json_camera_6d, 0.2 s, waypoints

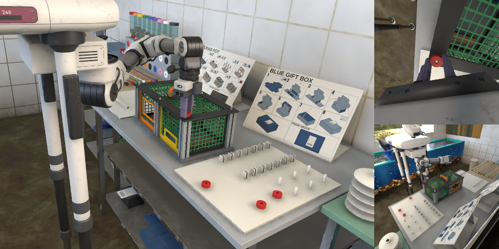R -2 -42 1113, -7 91 41, 50 -33 80, 28. Base. Camera 1405, 6 -91 -41
{"arm": {"position": [-0.002, -0.042, 1.113], "rotation": [-0.861, -0.260, 0.436, 0.504, -0.325, 0.800], "gripper": 0.028}, "base": [0.000, 0.000, 0.000]}

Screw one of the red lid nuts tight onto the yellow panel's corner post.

{"arm": {"position": [-0.002, -0.043, 1.113], "rotation": [-0.734, -0.323, 0.598, 0.677, -0.262, 0.688], "gripper": 0.043}, "base": [0.000, 0.000, 0.000]}
